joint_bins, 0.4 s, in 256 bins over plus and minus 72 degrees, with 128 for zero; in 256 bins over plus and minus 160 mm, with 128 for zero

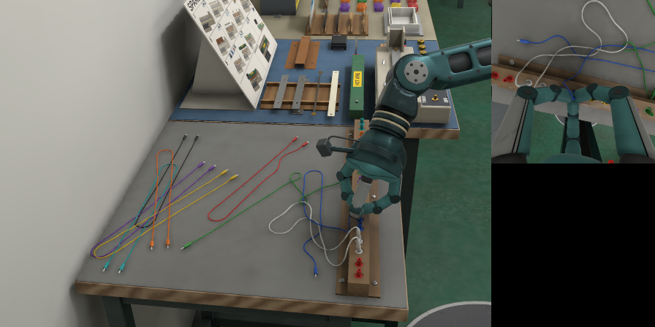R joints -19 -11 94 40 -52 105, 365 152 44, 23 5 -97, -28 -95 -12, 0, tips 0 -8 136, 9 5 136, -5 3 135. Torso joints 833. Base. Camera 390 978 677, 16 -83 -54, -99 -16 -6

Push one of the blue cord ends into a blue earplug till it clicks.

129 128 126 129 129 126 0 128 129 128 127 128 127 129 128 127 128 128 128 128
